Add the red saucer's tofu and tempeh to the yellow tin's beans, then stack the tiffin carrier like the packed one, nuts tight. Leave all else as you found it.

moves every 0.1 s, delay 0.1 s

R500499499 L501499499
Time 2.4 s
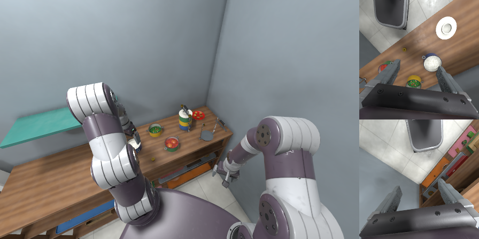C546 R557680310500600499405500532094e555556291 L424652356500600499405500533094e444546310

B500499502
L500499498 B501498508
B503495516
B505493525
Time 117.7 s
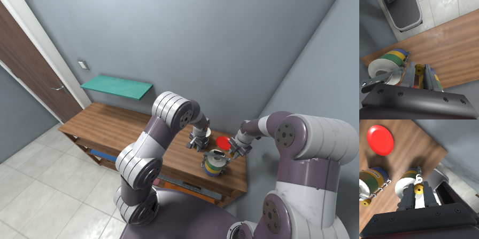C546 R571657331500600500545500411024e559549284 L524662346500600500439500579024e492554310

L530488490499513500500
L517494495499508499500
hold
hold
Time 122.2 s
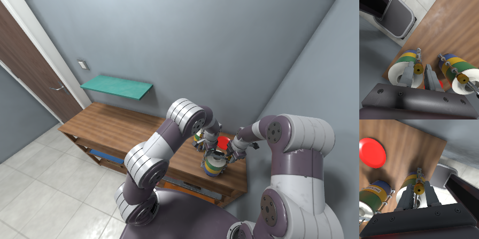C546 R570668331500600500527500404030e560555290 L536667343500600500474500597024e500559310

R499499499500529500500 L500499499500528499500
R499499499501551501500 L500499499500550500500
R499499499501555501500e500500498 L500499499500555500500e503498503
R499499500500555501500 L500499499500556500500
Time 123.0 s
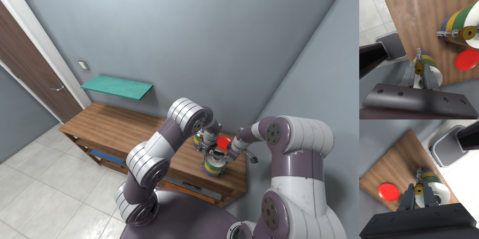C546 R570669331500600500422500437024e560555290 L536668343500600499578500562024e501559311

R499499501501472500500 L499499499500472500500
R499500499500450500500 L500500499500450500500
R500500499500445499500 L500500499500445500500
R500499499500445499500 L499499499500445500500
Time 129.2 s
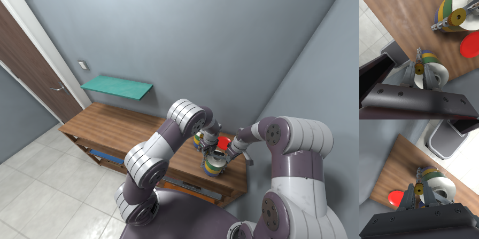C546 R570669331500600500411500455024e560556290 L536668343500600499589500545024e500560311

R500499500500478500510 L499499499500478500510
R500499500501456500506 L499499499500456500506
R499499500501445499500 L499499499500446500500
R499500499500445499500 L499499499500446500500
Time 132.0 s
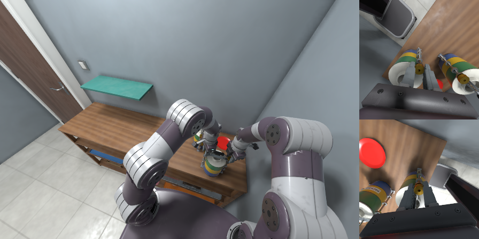C546 R570669331500600500508500400024e560556290 L536668343500600500492500600024e500560310

R499499500500555501500 L499500499500555500500
R499499500500555501500 L499500499500555500500
R499499500501555501500 L499500499500555500500
R499499500501547500510 L498500499500547500510
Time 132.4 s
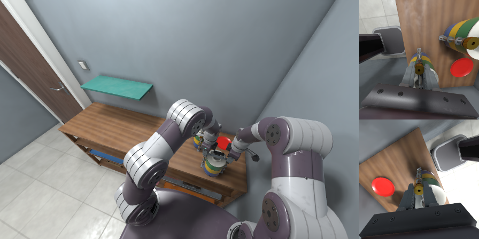C546 R570669331500600500435500424024e560556290 L536668343500600499566500575024e500560311

R500499500500511500506 L498500498500511500506
R500499500500471500500 L499499499501471500500
R499499500500450500500 L500499499500450500500
R499499499500445500500 L500499499500445500500
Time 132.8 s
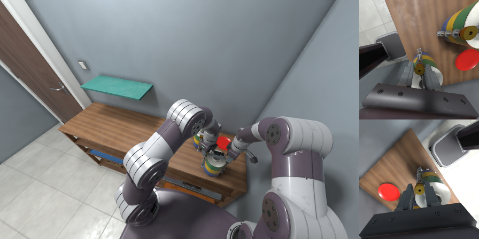C546 R570669331500600500435500424030e560556290 L536668343500600500566500576030e500560310

R499499499500445499500 L499499499500445500500
R499499499501446499500 L499499500500446500500
R499499499501446500500 L499499500500446499500
R499499499500452500485 L500499499500452499485
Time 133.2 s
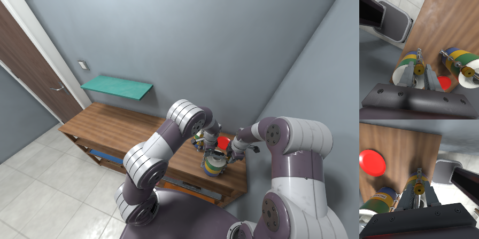C546 R570669331500600500508500400030e560556290 L536668343500600500493500600030e500560310

R500499499500488500500 L500499499500489500500
R499499500500529500500 L500499499500529500500
R500499500500551500500 L499499499500550500500
R500499500500555500500 L499499499500554500500
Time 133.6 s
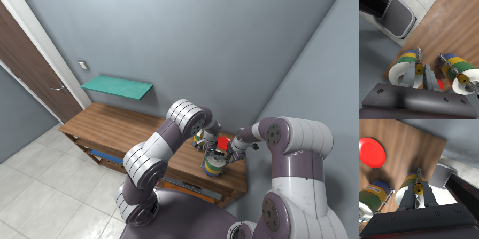C546 R570669331499600500508500400023e561556290 L536668343500600500493500600024e500560310

R499499500501555500500 L499499499500555500500
R499499500501556500500 L499499499500555500500
R499499500500555501500 L499499498501555500500
R499499500500548501510 L499499498501548500510
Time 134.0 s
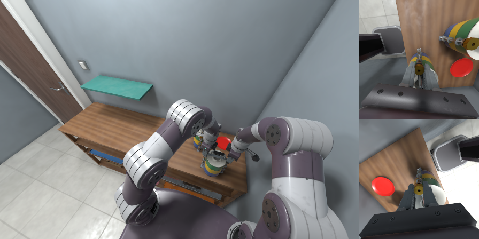C546 R570669331500600500436500423023e560556290 L536668343500600499565500576024e500560310

R500499500501512500507 L499499498500511500506
R500499499500472500500 L500499499500471500500
R499499499500450500500 L500499500500450500500
R499499500500446500500 L499499500500446500500
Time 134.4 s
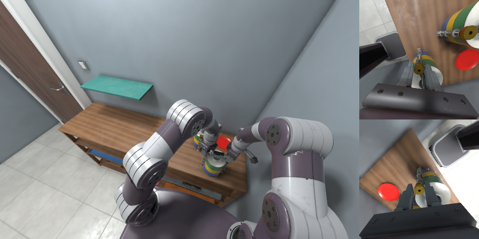C546 R570669331500600500435500424030e560556290 L536668343500600500566500575030e500560310

R499499500501445499500 L499499499500445500500
R499499499501445499500 L499499499500445500500
R499499499500445499500 L499500499500445500500
R499499499500453499485 L499500499500453499485
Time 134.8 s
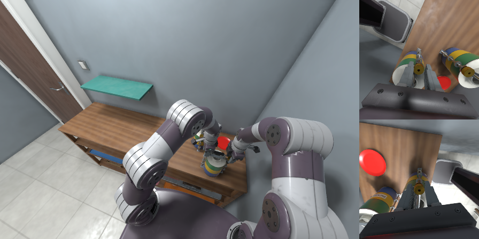C546 R570669331500600500508500400030e560556290 L536668343500600500493500600030e500560310

R499499499500489500500 L499499499500489499500
R499499499500529500500 L499499500500529500500
R500499499500550500500 L499499500500550500500
R500499499500552501500 L499499499500552500500
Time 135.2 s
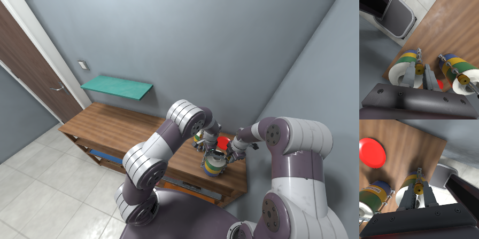C546 R570669331500600500508500400024e560556290 L536669343500600500493500600023e500560310

R500499499500541501500 L499499499500541500500
R500499500500527500500 L499499499500527500500
R500499500500519500500 L499499499500520500500
R500499500500518500500 L499499499500518500500
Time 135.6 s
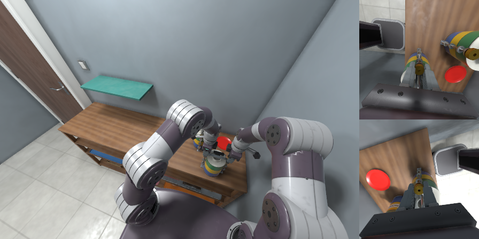C546 R570669331500600500457500410024e560556290 L536669343500600499544500590023e500561310

R500499500500518500500 L499499499500518500500
R500499500501520500500 L499499499501520500500
R500499500501532500500 L499499499501533500500
R500499500500539500510 L499499499500539500510
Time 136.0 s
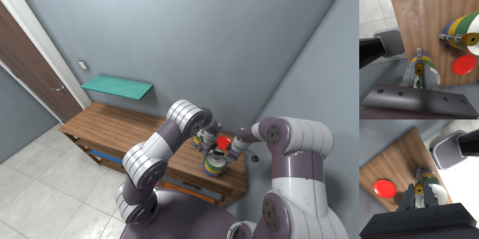C546 R570669331499600500433500426024e560556290 L536669343500600500568500573023e500561310

R500499500500510499506 L499499499500509500507
R500499500500471499500 L499498499500471500500
R499499499500449499500 L500499499500450500500
R499499499500446500500 L500499499500445500500
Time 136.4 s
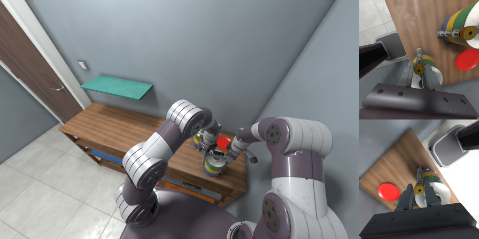C546 R570669331500600500435500424030e560556290 L536668343500600499566501575030e500561310

R499499499500446500500 L499499499500445500500
R500499500501445500500 L499499499500445500500
R499499500501445499500 L499500499500446500500
R499499499500452499485 L499500499500453500485
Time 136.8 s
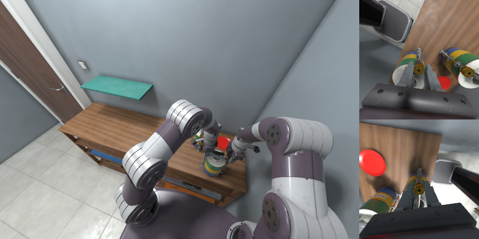C546 R570669331499600500508500400030e560556290 L536668343500600500493500600030e500560310

R499500499500489500500 L499499499500489500500
R499500499500529500500 L499499499500528500500
R500500499500551500500 L500499499500550500500
R500499499500553500500 L500499499500552500500
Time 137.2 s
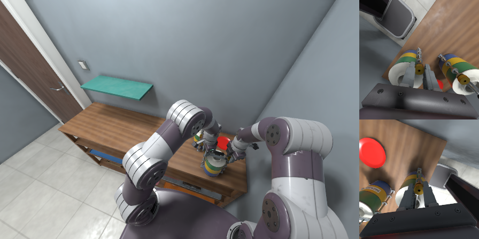C546 R570669331500600500509500400024e560556290 L536669343500600500492500600024e500561310

R500499500501541501500 L500499499500541500500
R500499500501527500500 L499499499500527500500
R500499500500520500500 L499499499500520500500
R500500500500519500500 L499499499500518500500
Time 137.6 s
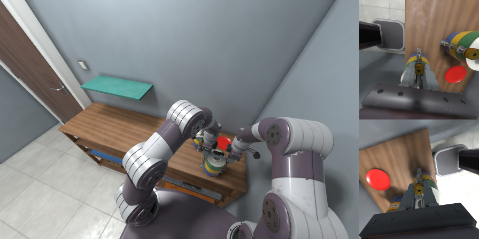C546 R570669331500600500457500410024e560556290 L536669343500600500544500590024e500561310

R500500500500518500500 L499499499500518500500
R500500500501520500500 L499499499500520500500
R500500500501533500500 L499499499500532500500
R500500500500543500500 L499499499500542500500
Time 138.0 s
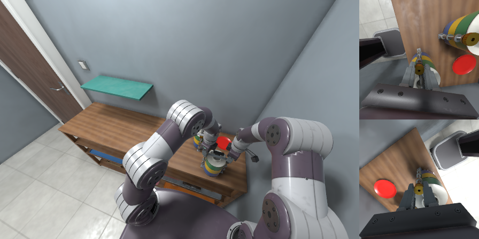C546 R570669331500600500433500426024e560556290 L536669343500600499568500573024e500561311

R500499500500531500500 L499499499500531500500
R500499500500513500500 L499499498500513500500
hold
hold
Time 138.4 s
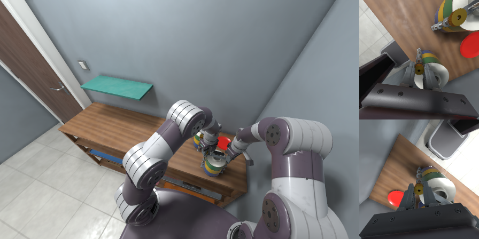C546 R570669331500600500411500455024e560556290 L536669343500600499590500544024e500561310

R500499500501478500510 L499499499500478500510
R500499500501456500506 L499499499500456500506
R500500499500446499500 L499499499500445500500
R499500499500445499500 L499499499500445500500
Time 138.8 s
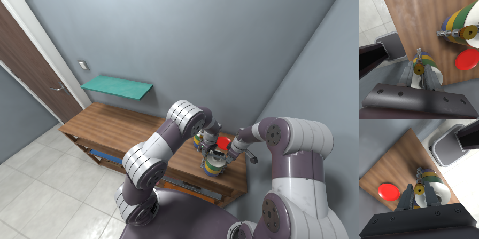C546 R570669331500600500435500424030e560556290 L536669343500600499566500575030e500561310

R499499500500445499500 L499499499500445500500
R499499500500445500500 L499499499500445500500
R499499499500446500500 L500499499500446500500
R499499499501453500486 L500499499500453500485
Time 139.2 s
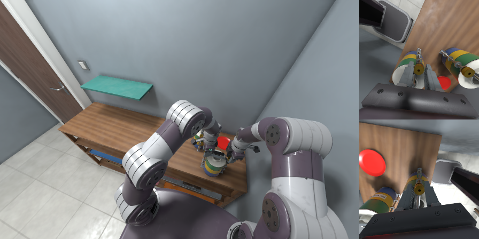C546 R570669331499600500508500400030e560556290 L536668343500600500493500600030e500561310

R499499499501489499500 L499499499500489500500
R499499499500528500500 L499499499500528500500
R500499499500550500500 L499499499500550500500
R500499499500555500500 L499499499500554500500
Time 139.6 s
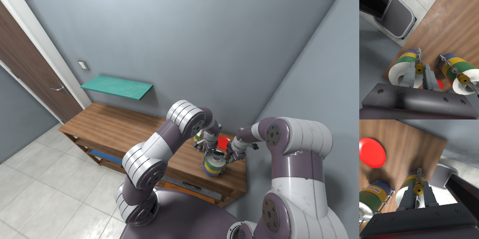C546 R570669331499600500509500400024e560556290 L536668343500600500492500600024e500561310

R500499499500555500500 L499499499500555500500
R500499500500554501500 L499499499500555500500
R500499500500555501500 L499499499500555500500
R500499500500548500510 L499499499500547500510
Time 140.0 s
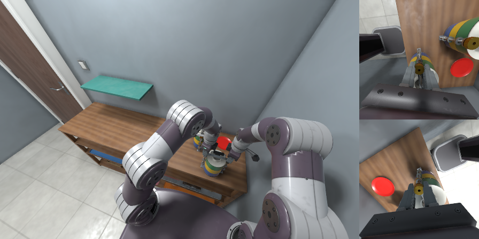C546 R570669331500600500435500424024e560556290 L536668343500600499566500575024e500561310

R500499500500511500506 L498499499500511500507
R499499500500471500500 L499499500500472500500
R499499499500450500500 L499499500500450500500
R499499499501445499500 L500499499500445500500
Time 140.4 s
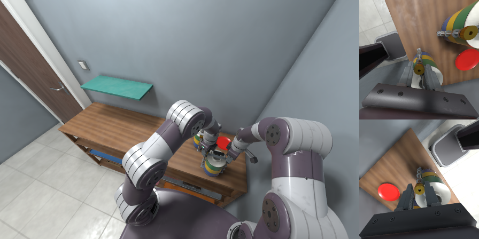C546 R570669331500600500435500424030e560556290 L536668343500600499566501575031e500561310

R499499499501445499500 L499499499500445500500
R499499499500445499500 L499499499500445500500
R499499499500445499500 L499499499500445500500
R499500499500453500485 L500500499500453500485
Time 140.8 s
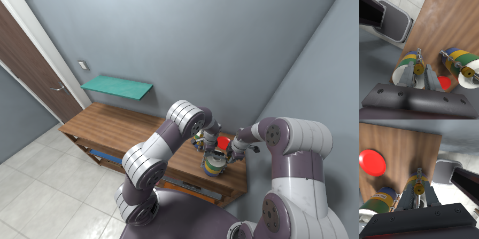C546 R570669331500600500509500400030e560556290 L536668343500600500492500600031e500561310

R499500499500489500500 L500500499500489500500
R500499499500529500500 L499499499500529500500
R500499499500550500500 L499499500500550500500
R500499499500555500500 L499499500500554500500
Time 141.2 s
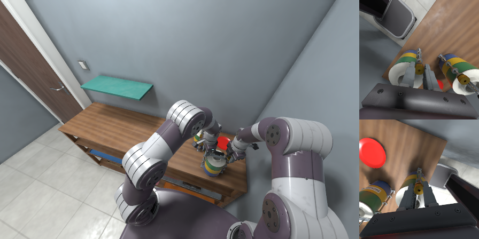C546 R570669331500600500508500400024e560556290 L536669343500600500493500600024e500561310

R500499499500555501500 L499499499500555500500
R500500499500555501500 L499499499500555500500
R500500500500555500500 L499499499500555500500
R500499500500547500510 L499499499500547500510
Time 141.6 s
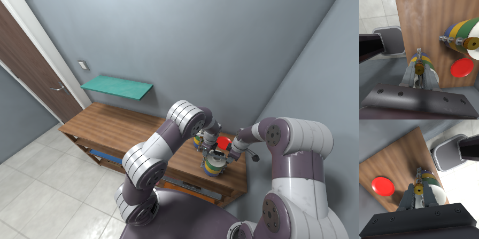C546 R570669331500600500435500424024e560556289 L536669343500600499565500576024e500561310

R500499500500511500506 L499499499500511500506
R500500500500472500500 L499499499500471500500
R499500499500450499500 L499499499500450500500
R499499499500445499500 L499499499500445500500
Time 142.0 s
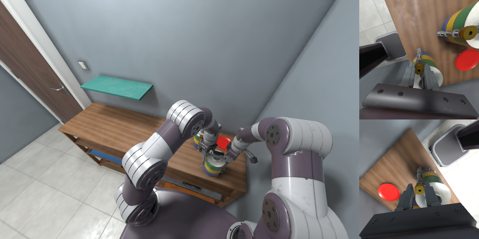C546 R570670331500600500435500424030e560556290 L536669343500600499565500576024e500561310

R499498499500445499500 L499499499500445500500
R499499499500445500500 L499499499500445500500
R499499499500445500500 L500499499500445500500
R499499499500453500486 L500499499500453499485
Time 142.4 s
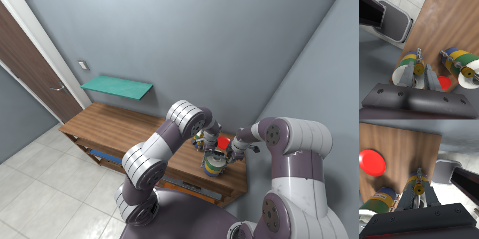C546 R570669331500600500508500400030e560556290 L536669343500600500492500600030e500561310

R499499499501489500500 L499499499500489499500
R499499499501529500500e500500498 L499499499500529500500e502498503
R499499499500550500500 L499499499500550500500
R499499499500555500500 L499499499500555500500
